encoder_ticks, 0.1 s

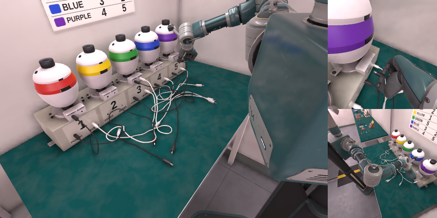R joints 77 110 -100 102 -130 69 -46, 278 -679 113, 34 -10 -93, -51 -86 -9, 1, tips 20 35 106, 19 56 108, 6 45 63, -10 44 56, -22 42 50. Torso joints 703. Base. Camera 234 264 538, 13 -77 -62, -99 -14 -3
2927,3302,915,3204,573,2834,1528,1,20,35,106,19,56,108,6,45,63,-10,44,56,-22,42,50,703,0,0,2048

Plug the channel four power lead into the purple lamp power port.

2926,3274,925,3165,592,2841,1510,0,21,50,98,22,41,97,6,45,63,-10,44,55,-22,42,51,703,0,0,2048
